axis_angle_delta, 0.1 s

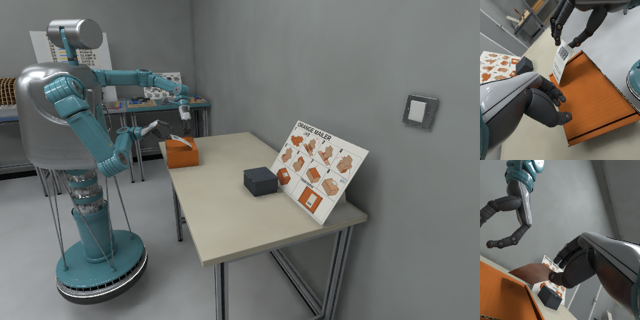R 444 -68 955, 85 -26 -46, 43 -18 89, 20, tips 15 27 124, 21 62 125, 4 62 126. L 528 62 924, -1 14 -99, -13 98 14, 24, tips 15 -27 125, 21 -66 125, 4 -67 125. Base. Camera 342 -1381 1366, 31 87 -40, 94 -33 1

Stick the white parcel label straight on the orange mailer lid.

right position: 0.7 3.9 -0.1; rotation: -0.23 0.08 -0.97 4.1; gripper: 1.9; thumb: 0.0 0.1 0.1; index: 0.0 0.0 0.0; middle: 0.0 0.0 0.0
left rotation: 0.69 0.67 0.27 0.1; gripper: 2.4; thumb: 0.0 0.0 0.0; index: 0.0 0.0 0.0; middle: 0.0 0.0 0.0
base: 0.0 0.0 0.0
